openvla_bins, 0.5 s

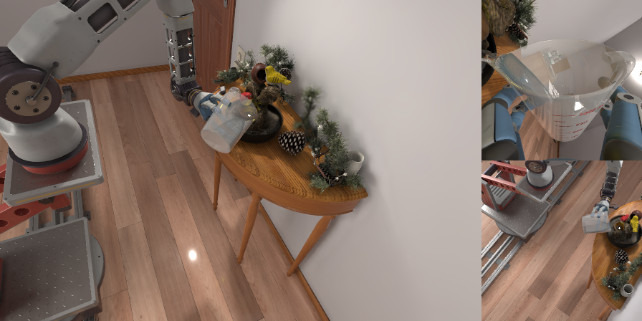R -39 -115 803, 63 55 -55, -21 -56 -80, 114, tips 18 -66 147, 18 64 147, -18 62 148, -18 -60 148. Camera 644, 11 -67 -74

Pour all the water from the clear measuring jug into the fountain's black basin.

129 126 128 121 124 130 201 128 128 128 128 128 128 128 128 128 128 128 128
